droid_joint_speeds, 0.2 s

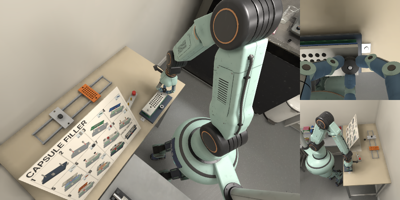R joints 76 22 133 14 24 81, 75 -342 77, 0 0 -100, -98 -20 0, 21, tips 0 -18 146, 16 9 147, -16 10 146. Torso joints 303. Base. Camera 335 93 812, -19 -45 -87, -98 17 13

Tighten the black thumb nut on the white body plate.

[0.01, 0.00, 0.02, 0.04, -0.03, 2.18, 0.96, 0.000, 0.000, 0.000, 0.000, 0.000, 0.000, 0.000, 0.000, 0.000, 0.000, 0.000, 0.000, 0.00]
